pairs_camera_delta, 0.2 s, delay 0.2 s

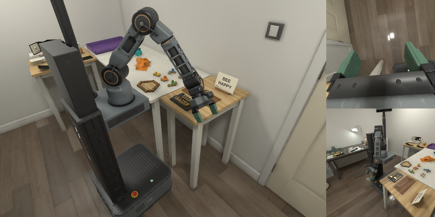R 217 36 890, 40 91 1, -82 37 -45, 94. Base. Camera 702, -5 -80 -59

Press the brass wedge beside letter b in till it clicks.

done
